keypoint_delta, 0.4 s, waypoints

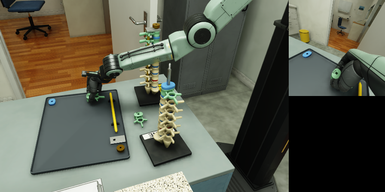R -252 651 861, -32 94 -12, -34 0 94, 20, tips 19 29 149, 20 84 150, 8 52 83, -14 48 74. Base. Camera 686, 0 60 80, 100 0 0

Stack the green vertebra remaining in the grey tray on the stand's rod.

R501477500495501513504501487t501515497i502485497m500500495r500502495 B500500500
